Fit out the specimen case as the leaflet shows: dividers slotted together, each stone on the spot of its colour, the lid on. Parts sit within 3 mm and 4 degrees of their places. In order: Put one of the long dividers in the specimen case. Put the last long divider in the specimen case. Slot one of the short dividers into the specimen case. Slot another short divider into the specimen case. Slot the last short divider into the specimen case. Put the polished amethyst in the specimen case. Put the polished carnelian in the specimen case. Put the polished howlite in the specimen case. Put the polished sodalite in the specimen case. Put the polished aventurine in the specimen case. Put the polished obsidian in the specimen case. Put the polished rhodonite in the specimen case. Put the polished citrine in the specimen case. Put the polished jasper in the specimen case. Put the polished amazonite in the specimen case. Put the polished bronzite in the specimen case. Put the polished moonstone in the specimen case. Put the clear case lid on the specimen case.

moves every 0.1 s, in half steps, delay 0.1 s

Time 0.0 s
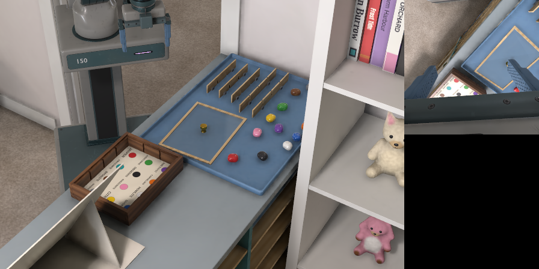C540 R460762649499600500597500523110e421663716

hold
B501500503
B503500512
B505500525
B508500538
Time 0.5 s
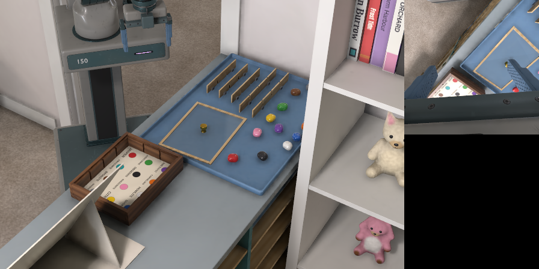C540 R463762649500600500597500526110e422663715

R502500500 B510500550
R502500500 B513501560
B514501568
B516501574
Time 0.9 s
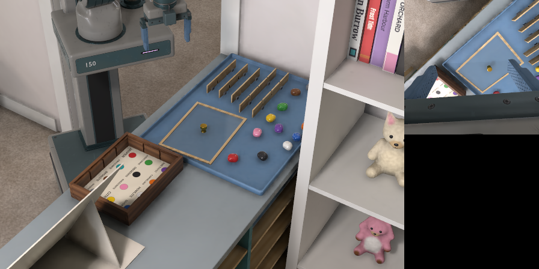C540 R480761654499600500591500541110e428663713

B517501579
B518501583
R502500500 B518502585
B518502584
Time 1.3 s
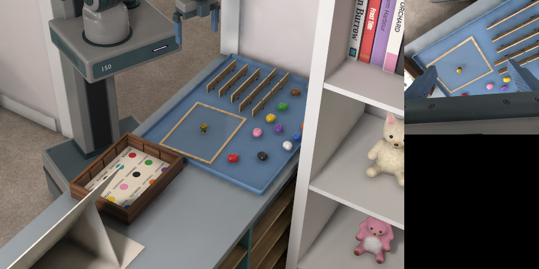C540 R501762666499600500580500560110e437663711

B517501581
B516501574
B515501568
R498500500 B513501560
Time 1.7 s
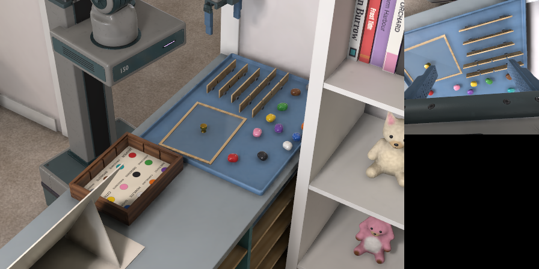C540 R518761681499600500565501576110e447663712

B511501550
B508501538
B506501526
B503500513
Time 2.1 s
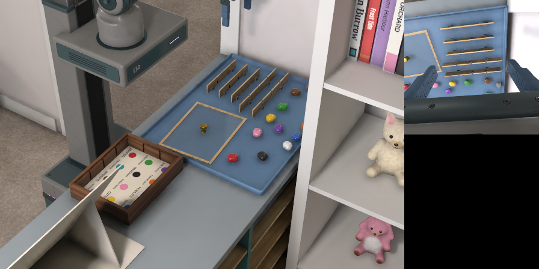C540 R526762691499600500555501583110e451663713

R498500498
hold
hold
hold
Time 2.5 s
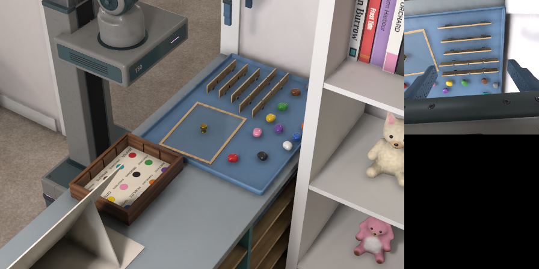C540 R526762691499600500555500584110e452663713

R502502498500500500488
R509512494500504500500
R517524487500512500470
R524532482500524500500
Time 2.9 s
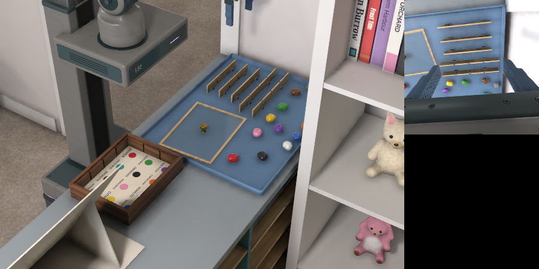C540 R528764690499600500558501582071e454664711

R524534482500534500476
R524532482500538500500
R523532484500538500479
R524532482500538500500
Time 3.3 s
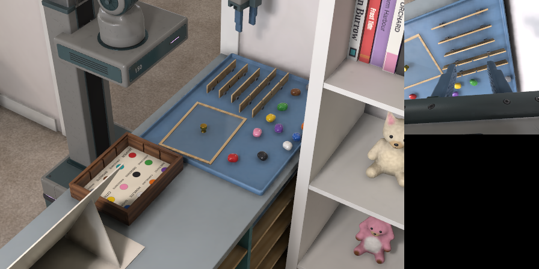C540 R533771686499600500576501565026e462666708

R524532482500538498500
R524530482500538498500
R523530484500540500500
R523532484500540500500
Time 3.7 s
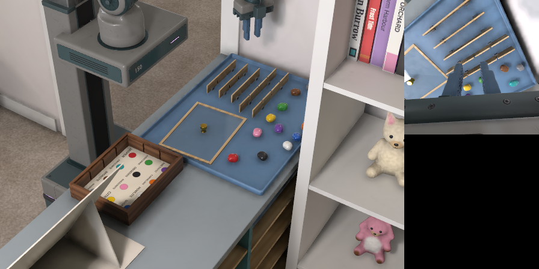C540 R538777683499600500591501541026e469669705

R523532484500538500500
R522530482498538498500
R522530482500538500500
R521532483500538500500
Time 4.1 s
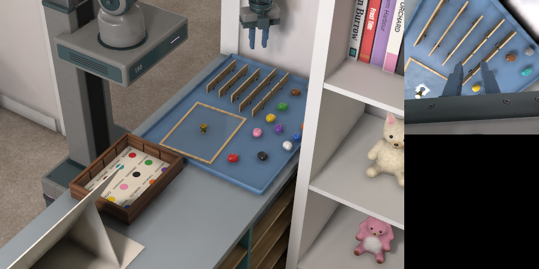C540 R542783679499600500599501515026e477672703

R524532482500538500500
R524532482500538500500
R523530484500538498500
R521532483498540498500
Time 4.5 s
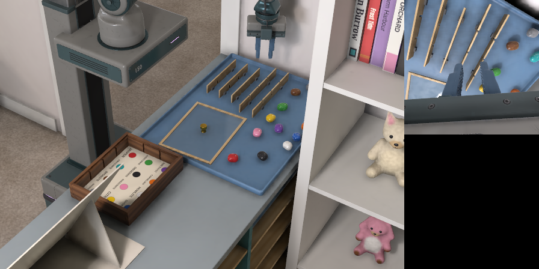C540 R547790676499600501599501488026e484676701

R521532483498540500500
R521534485500538500500
R521536485500538500500
R517540485500538498500
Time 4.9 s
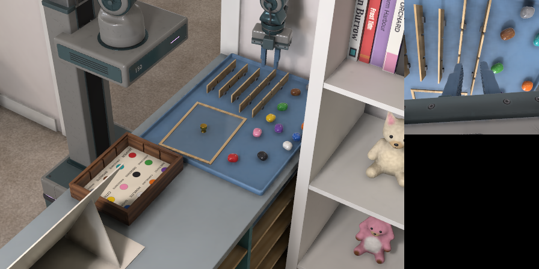C540 R552798672499600500591500458026e491681700

R517544487500534498500
R512542492500522500500
R507534495500512500500
R502518498
